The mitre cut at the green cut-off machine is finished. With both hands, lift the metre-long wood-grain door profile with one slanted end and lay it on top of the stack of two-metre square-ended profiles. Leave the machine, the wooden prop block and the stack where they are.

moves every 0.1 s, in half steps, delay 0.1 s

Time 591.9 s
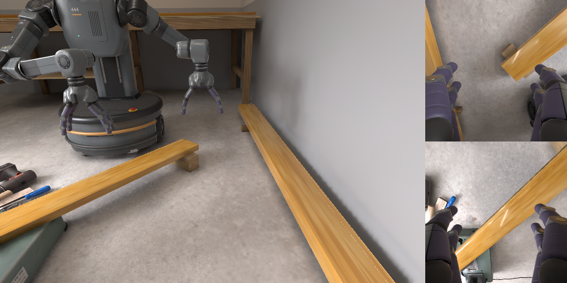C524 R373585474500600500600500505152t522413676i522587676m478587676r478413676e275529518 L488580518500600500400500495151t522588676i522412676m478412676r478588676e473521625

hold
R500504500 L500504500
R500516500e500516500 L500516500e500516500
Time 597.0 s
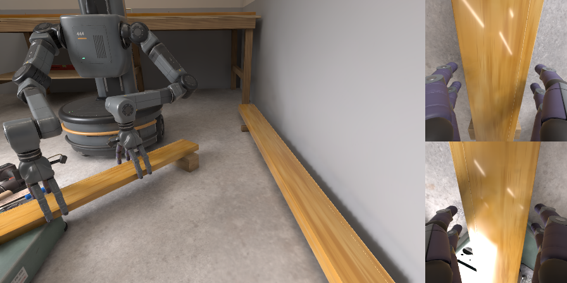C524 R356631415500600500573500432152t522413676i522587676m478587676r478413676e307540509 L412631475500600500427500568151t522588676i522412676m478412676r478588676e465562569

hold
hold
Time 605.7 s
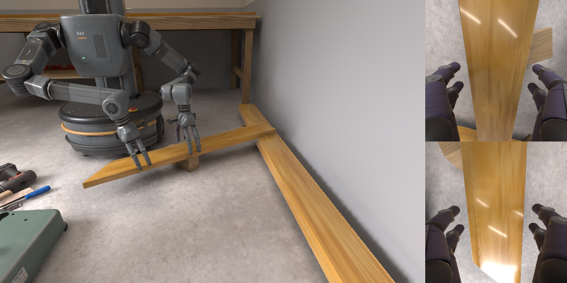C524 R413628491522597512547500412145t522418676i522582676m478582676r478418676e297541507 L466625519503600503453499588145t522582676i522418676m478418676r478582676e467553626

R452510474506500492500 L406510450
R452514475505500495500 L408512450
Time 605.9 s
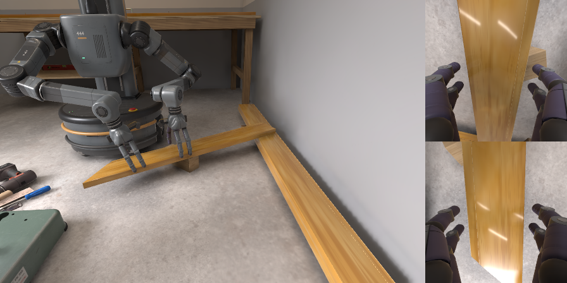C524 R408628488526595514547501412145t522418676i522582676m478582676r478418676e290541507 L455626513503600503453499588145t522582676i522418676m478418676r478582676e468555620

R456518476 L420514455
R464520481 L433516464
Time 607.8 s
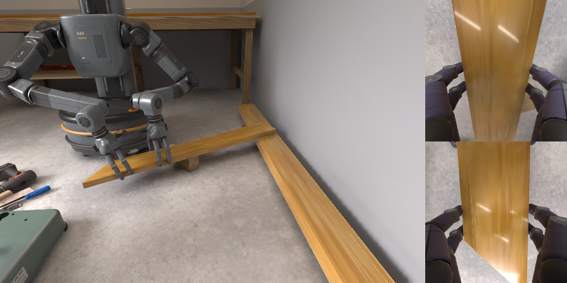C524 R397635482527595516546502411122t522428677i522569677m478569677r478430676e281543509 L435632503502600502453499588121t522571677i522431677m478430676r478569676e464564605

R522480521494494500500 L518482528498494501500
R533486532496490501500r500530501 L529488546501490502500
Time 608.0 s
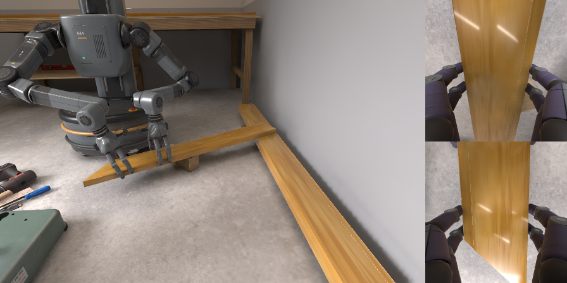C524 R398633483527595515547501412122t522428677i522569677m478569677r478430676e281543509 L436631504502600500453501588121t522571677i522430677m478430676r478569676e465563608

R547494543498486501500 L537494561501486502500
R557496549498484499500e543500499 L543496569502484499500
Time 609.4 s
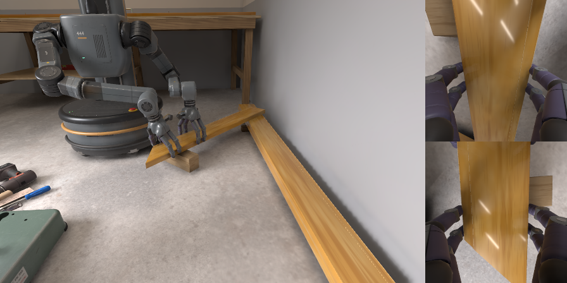C524 R443630520519596522574501433122t522428677i522569677m478569677r478431676e325544517 L472629552501600499426501567121t522571677i522430677m478430676r478569676e430557652

R516500512 L514496515e497498505
Le502498501
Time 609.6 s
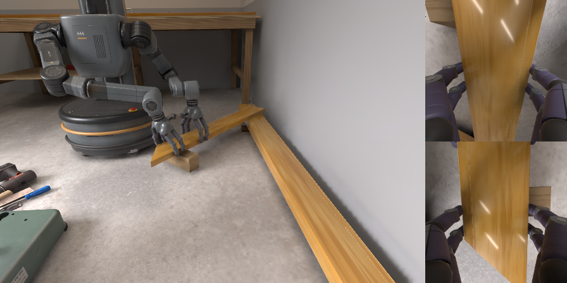C524 R446630523519596523575501434122t522428677i522569677m478569677r478431676e328544519 L475629556501600500425501566121t522571677i522430677m478430676r478569676e428557653

hold
hold
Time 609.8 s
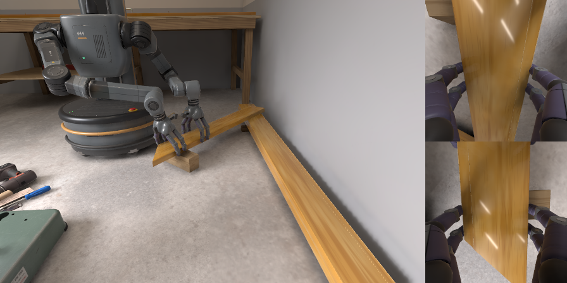C524 R447631523519596523575501434122t522428677i522569677m478569677r478431676e329544519 L476629556502600500425501566121t522571677i522430677m478430676r478569676e428557654

Rt500510501i500483501m500483501r500518501 L502494499502498501500e495508497
Rt500502500i500497500m500497500r500503500 L502494499501498502500e485514491
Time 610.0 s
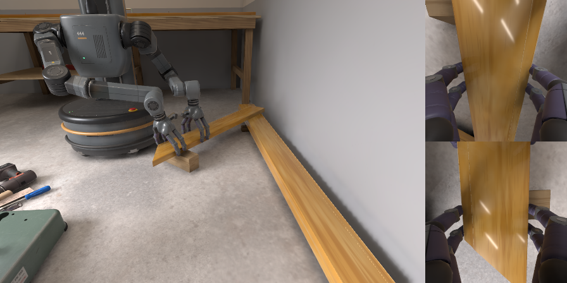C524 R447631523519596523575501434122t522428677i522569677m478569677r478431676e329544519 L476629556502600500425501566121t522571677i522430677m478430676r478569676e428556654

Rt500499500i500501500m500501500r500499500 Le481516491
R500500500t500498500i500502500m500502500r500498500 L500496500501498502500e483516490
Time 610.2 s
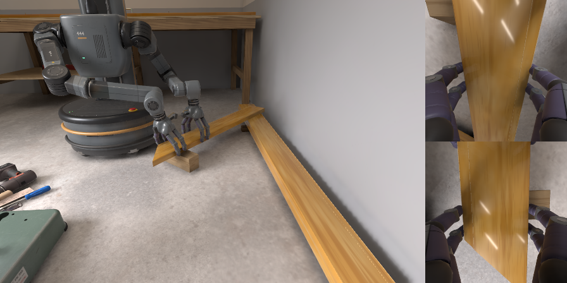C524 R447630523519595523575500434124t522427677i522570676m478570676r478430676e329543519 L476629556501600499424501565121t522571677i522431677m478430676r478569676e426558653

R500498500t500496500i500503501m500503501r500497501 Le485514491
R500492500t500494500i500506501m500506501r500493501
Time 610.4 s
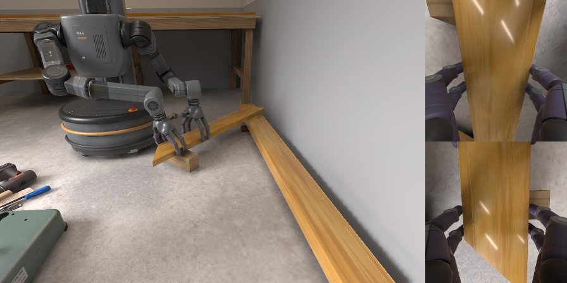C524 R447630523519595523576500435128t522425677i522572676m478572676r478428676e329544519 L476629556501600499424501565121t522571677i522430677m478430676r478569676e424559652

R500476500t500489499i500514500m500514500r500485500 L500496500501498502500
R500460500t500493500i500512499m500512499 L500498500
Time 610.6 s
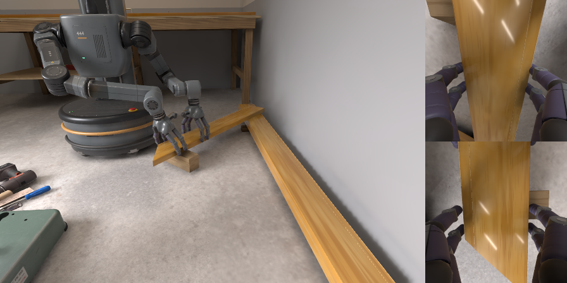C524 R447629523520595522576500435137t522421677i522577677m478577677r478423676e328543519 L476629556500600499424501565121t522571677i522430677m478430676r478569676e423560652

R498442499t500494499 L506498498501498502500
R491432498i500502499m500502499 L516498498501496502500
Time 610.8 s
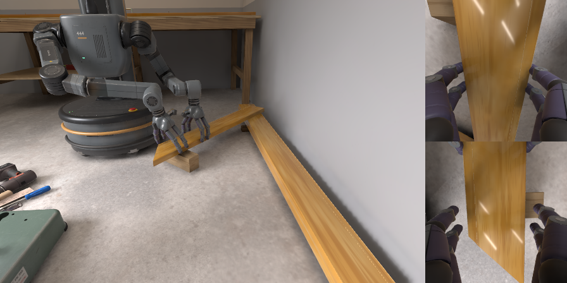C524 R447624523520595522576499435152t522415676i522586676m478586676r478413676e327542517 L476629556500600499424501565121t522571677i522430677m478430676r478569676e423560652

R479424497e471472468 L531496494500492500500
R461426500i500501500m500501500 L545496492500488500500
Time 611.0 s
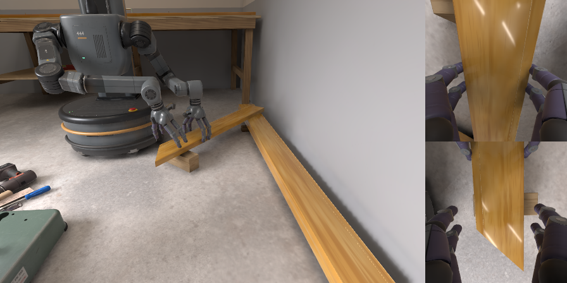C524 R446616523520595522576499435152t522413676i522587676m478587676r478412676e325540515 L478629556500600499423501564121t522571677i522430677m478430676r478569676e424560651

R441440497 L563496489501484502500
R429458496 L577498488501482502500e548510471
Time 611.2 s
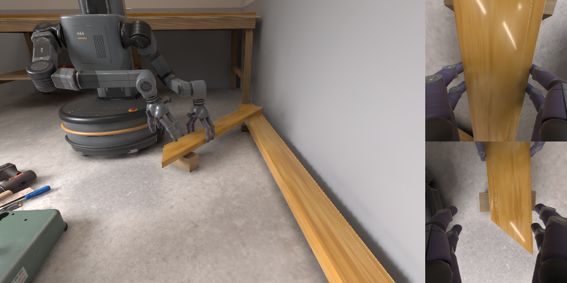C524 R441608523521595522576499435152t522412676i522587676m478588676r478412676e320537511 L484629555500600498420501560121t522571677i522430677m478430676r478569676e426562648

R428474494 L585498486500480500500e556504471
R435486497 L590496487500480500500
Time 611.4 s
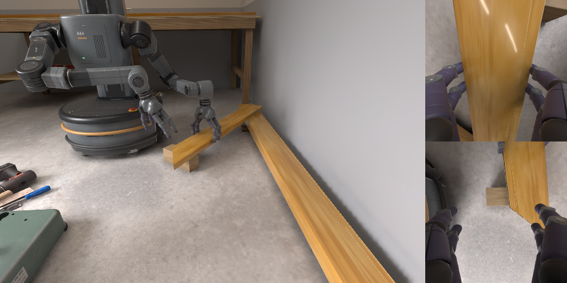C524 R432604522521595522576498434152t522412676i522588676m478588676r478412676e312537508 L493629553499600499416500554121t522571677i522430677m478430676r478569676e431564645

R448496497 L591496490500480500500
R462500498 L591496492500482500500
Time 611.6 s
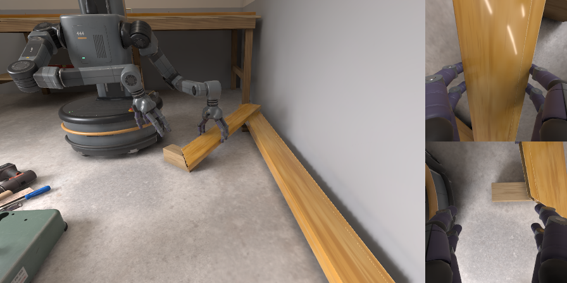C524 R426603522521595522576498435152t522412676i522588676m478588676r478412676e305536506 L503629552500600499412500547121t522571677i522430677m478430676r478569676e437565640

R481500499 L591496492500482500500
R494500500 L591496492499482498500t500485501i500529501m500530501r500469500
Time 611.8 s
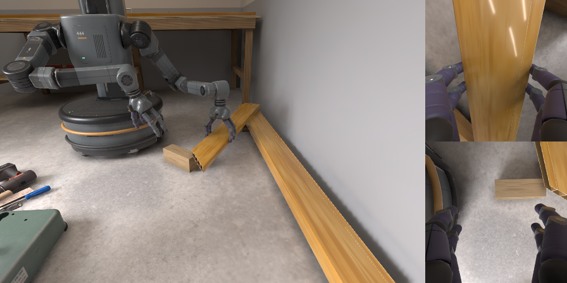C524 R422603522521595522576499435152t522412676i522588676m478588676r478412676e301537506 L513629551500600499408500540121t522571677i522430677m478430676r478569676e442566635

L592496494499482498500
L592496494500482500500e551490459
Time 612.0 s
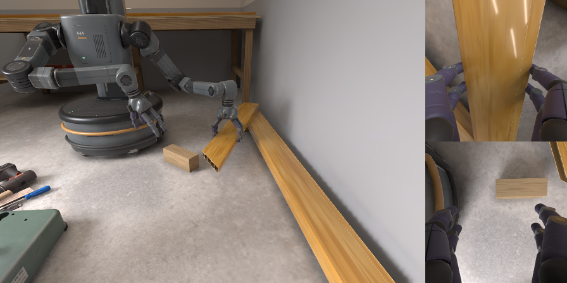C524 R422603522520595522576499435152t522412676i522588676m478588676r478412676e300537506 L523629550500600498406501533121t522571677i522430677m478430676r478569676e447567630

L590496495500484500500e555486458
L593496498502484499500e554484455
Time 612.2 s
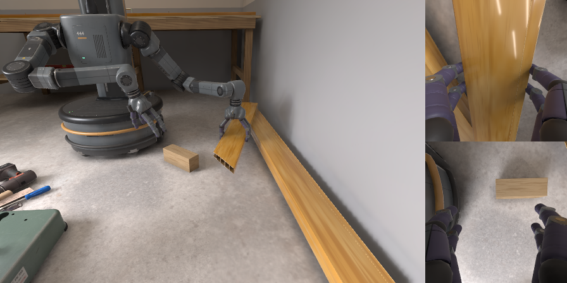C524 R422603522520595522576499435152t522412676i522588676m478588676r478412676e300537506 L533628549500600499403501526121t522571677i522430677m478430676r478569676e453566625

L593496498502484501500e555480450
L591498499502484501500e556474448
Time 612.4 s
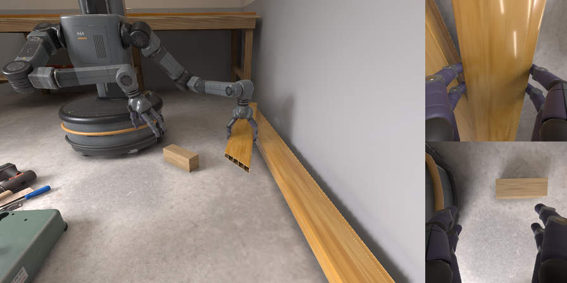C524 R422603522520595522576499435152t522412676i522588676m478588676r478412676e300537506 L543628549501600499402501519121t522571677i522430677m478430676r478569676e458564620

L591500501502484499500e555470448
L592500503502484499500
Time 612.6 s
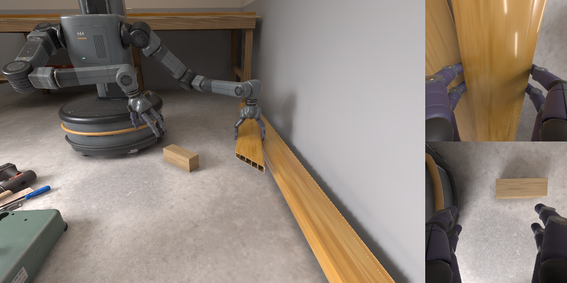C524 R422603522520595522576499435152t522412676i522588676m478588676r478412676e300537506 L553628548500600500401500513121t522571677i522430677m478430676r478569676e465561614

L591500501502484501500
L587500502502484501500
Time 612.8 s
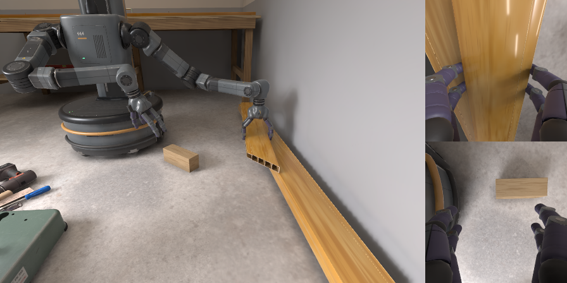C524 R422603522520595522576499435152t522412676i522588676m478588676r478412676e300537506 L564628548500600500400500507121t522571677i522430677m478430676r478569676e470558608

L576502505500486500500
L561502504500490500500
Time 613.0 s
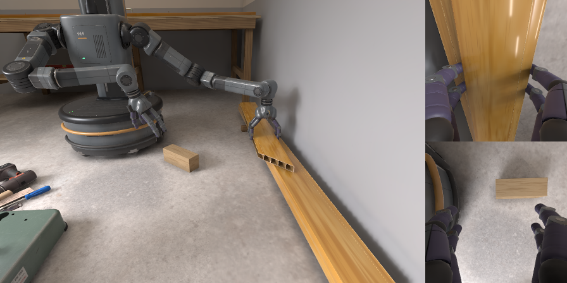C524 R422603522520595522576499435152t522412676i522588676m478588676r478412676e300537506 L573628548500600500400500500121t522571677i522430677m478430676r478569676e476553600

L544502503502494499500
L528502505502496501500
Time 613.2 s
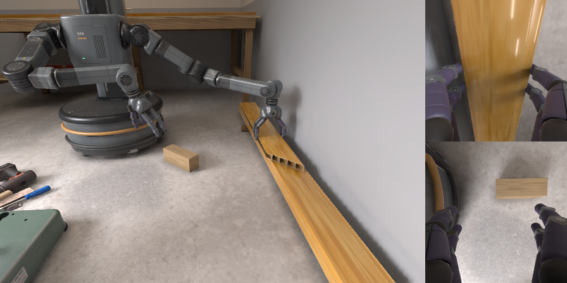C524 R422603522520595522576499435152t522412676i522588676m478588676r478412676e300537506 L579628549500600500400500496121t522571677i522430677m478430676r478569676e480548594

L514502505501498502500
hold
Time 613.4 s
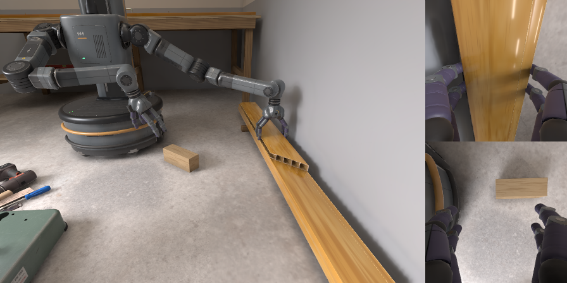C524 R422603522520595522576499435152t522412676i522588676m478588676r478412676e300537506 L582628549500600500400500495121t522571677i522430677m478430676r478569676e482545590

hold
hold
L500498500502500499500
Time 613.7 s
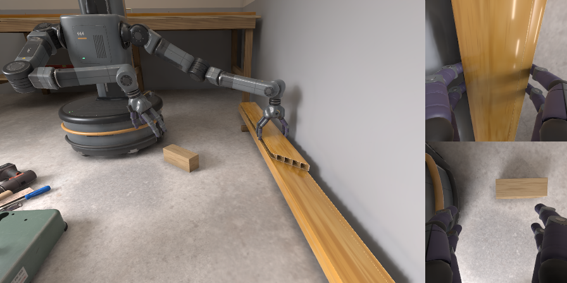C524 R422603522520595522576499435152t522412676i522588676m478588676r478412676e300537506 L582628549501600500400501495121t522571677i522430677m478430676r478569676e483545589

hold
hold
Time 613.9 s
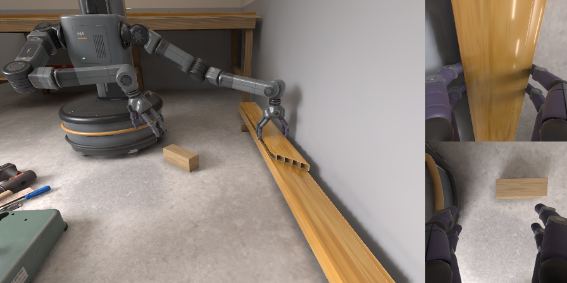C524 R422603522520595522576499435152t522412676i522588676m478588676r478412676e300537506 L582628549501600500400501495121t522571677i522430677m478430676r478569676e483545590

L500498500501500502500
L500500500499500502500t500492501i500518502m500519502r500481502
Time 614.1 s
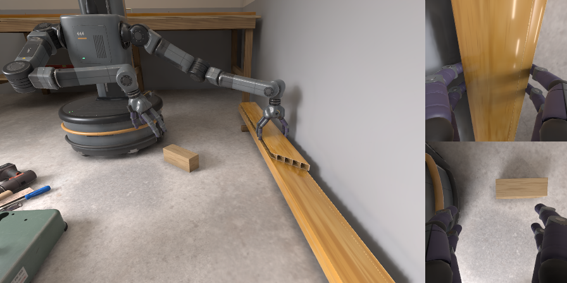C524 R422603522520595522576499435152t522412676i522588676m478588676r478412676e300537506 L582628549501600500400501495121t522571677i522430677m478430676r478569676e483545590

Lt500499501i500503501m500503501r500497501
L498500499t500501500i500499500m500499500r500501500
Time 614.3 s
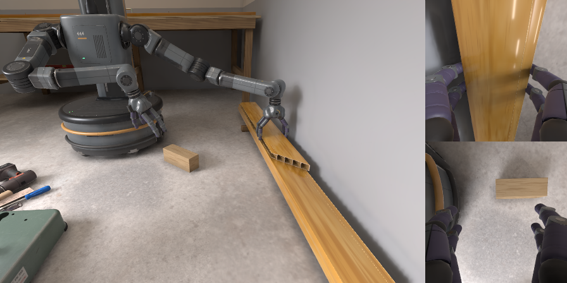C524 R422603522520595522576499435152t522412676i522588676m478588676r478412676e300537506 L583628549501600500400501495122t522571677i522430677m478430676r478569676e483544589

Lt500502500i500498500m500498500r500502500
Lt500503500i500497500m500497500r500503500
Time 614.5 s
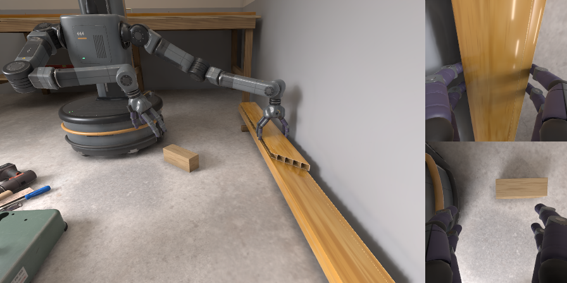C524 R422603522520595522576499435152t522412676i522588676m478588676r478412676e300537506 L582628549501600500400501495125t522572677i522429677m478429676r478571676e483545589

Lt500506500i500494500m500494500r500507500
Lt500508500i500491500m500491500r500510500
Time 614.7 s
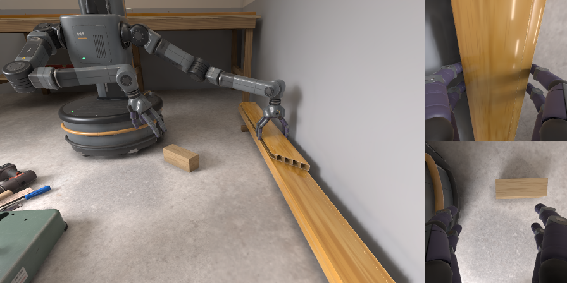C524 R422603522520595522576499435152t522412676i522588676m478588676r478412676e300537506 L582628549500600500400500495128t522574677i522427677m478427676r478572676e483544589

R500500500
Lt500503500
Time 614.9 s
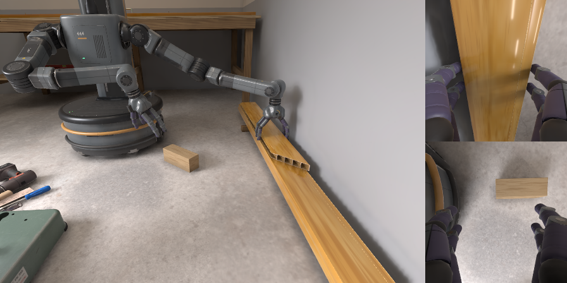C524 R422603522520595522576499435152t522412676i522588676m478588676r478412676e300537506 L582628549500600500400500495139t522579677i522421677m478421676r478578676e483544589

Lt500501499
L500490500t500500499
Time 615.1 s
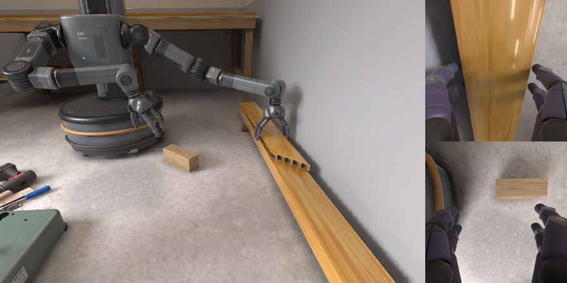C524 R422603522520595522576499435152t522412676i522588676m478588676r478412676e300537506 L582628549500600500400500495145t522582677i522418676m478418676r478582676e483544589

L498466501
L494442502
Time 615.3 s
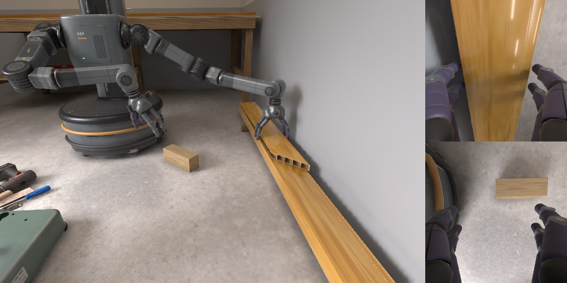C524 R422603522520595522576499435152t522412676i522588676m478588676r478412676e300537506 L582627549500600500400500495145t522582676i522418676m478418676r478582676e483544589

L489422499
L483414498
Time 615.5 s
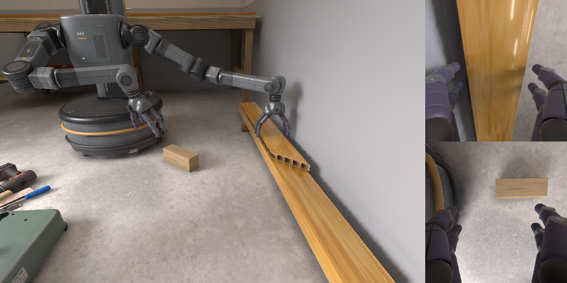C524 R422603522520595522576499435152t522412676i522588676m478588676r478412676e300537506 L582621549500600500400500495145t522582676i522418677m478418676r478582676e483545592

L477416498i500500499
L471430499
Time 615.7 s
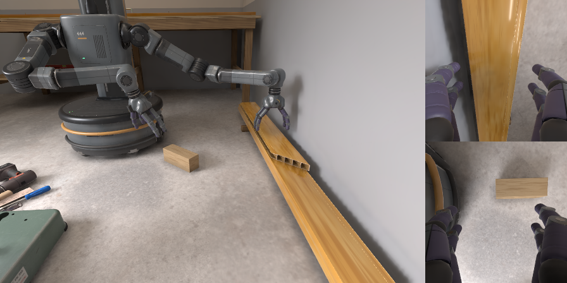C524 R422603522520595522576499435152t522412676i522588676m478588676r478412676e300537506 L580612549501600499400501495145t522582676i522418677m478418676r478582676e482545596

L467450499
L472468497
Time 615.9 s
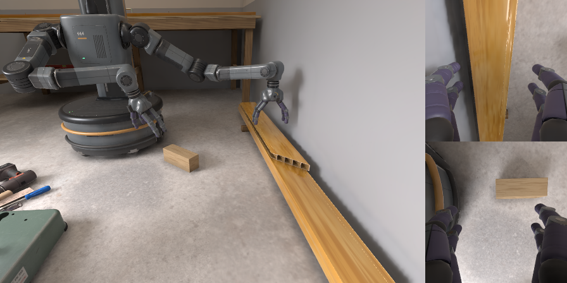C524 R422603522520595523576499435152t522412676i522588676m478588676r478412676e300537506 L577604549501600499400501495145t522582676i522418676m478418676r478582676e481547599

L485486500
hold
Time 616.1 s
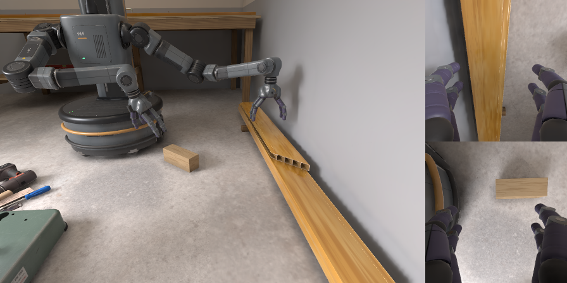C524 R422603522520595523576499435152t522412676i522588676m478588676r478412676e300537506 L574600549501600500400501495145t522582676i522418676m478418676r478582676e479549601

hold
hold
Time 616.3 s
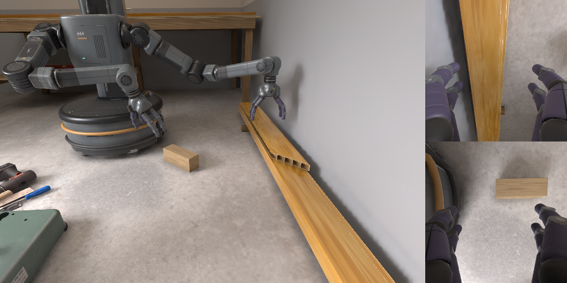C524 R422603522520595522576499435152t522412676i522588676m478588676r478412676e300537506 L573599549500600500400500495145t522582676i522418676m478418676r478582676e479549601

hold
hold
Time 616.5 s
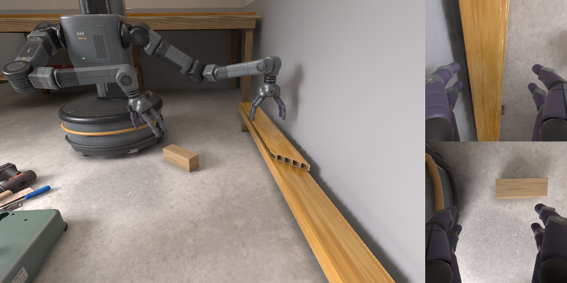C524 R422603522520595522576499435152t522412676i522588676m478588676r478412676e300537506 L573600549500600500400500495145t522582676i522418676m478418676r478582676e479549601

hold
hold
